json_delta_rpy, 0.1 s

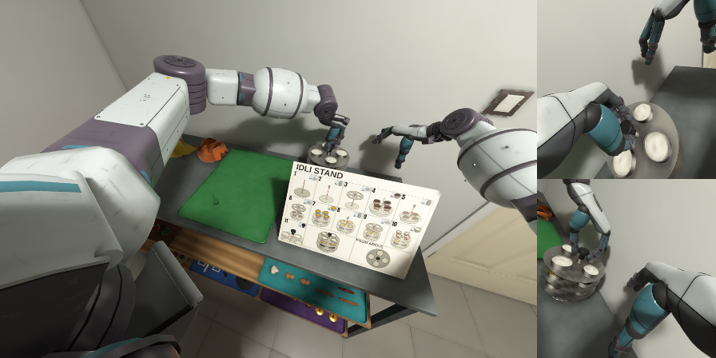R 960 103 195, 11 18 -98, 52 83 21, 119, tips 21 -14 152, 30 130 154, 6 130 154. L 872 314 176, 0 1 -100, -100 6 1, 26, tips 22 -34 153, 34 -81 154, 9 -80 154. Base. Head 42 43. Camera 159 55 631, 54 49 -69, 67 -74 0

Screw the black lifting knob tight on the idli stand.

{"left": {"position": {"x": 0.4, "y": 0.5, "z": 0.5}, "rotation": {"roll": 0.0, "pitch": -0.1, "yaw": -6.5}, "grip": 0.09}}
